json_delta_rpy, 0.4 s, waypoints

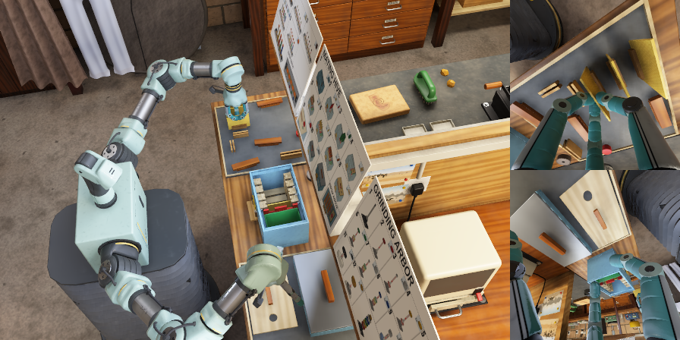R 484 -320 230, 13 34 -93, -50 84 23, 101, tips 0 -109 130, 29 16 146, -29 17 147. L 475 419 77, 0 -3 -100, 0 100 -3, 0, tips 0 10 146, 5 -4 146, -6 -4 146. Base. Camera 414 -936 1527, 5 60 -80, 98 -16 -7

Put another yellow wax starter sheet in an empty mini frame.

{"right": {"position": {"x": -0.2, "y": 0.1, "z": 0.1}, "rotation": {"roll": 0.1, "pitch": 0.0, "yaw": 0.0}, "grip": 0.72, "thumb": {"thumb_x": 0.0, "thumb_y": -0.5, "thumb_z": 0.4}, "index": {"index_x": 0.2, "index_y": 0.2, "index_z": 0.0}, "middle": {"middle_x": 0.5, "middle_y": -0.2, "middle_z": -0.2}}, "left": {"position": {"x": 0.5, "y": -7.9, "z": 30.7}, "grip": 0.21, "thumb": {"thumb_x": 0.0, "thumb_y": -25.3, "thumb_z": -16.6}, "index": {"index_x": -29.2, "index_y": 17.6, "index_z": -26.6}, "middle": {"middle_x": 28.6, "middle_y": 16.7, "middle_z": -26.6}}}
